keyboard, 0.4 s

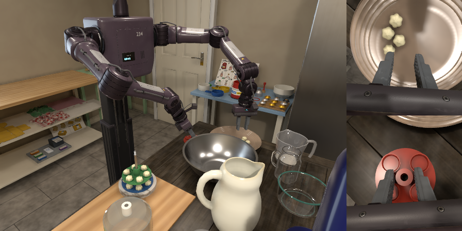R 103 584 996, 51 85 13, 24 0 -97, 29. L 343 529 980, 0 100 0, -100 0 -7, 30. Base. Camera 618, 0 43 90, 100 0 0

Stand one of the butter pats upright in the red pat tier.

R> r12 z5 L> d6 w4 e1
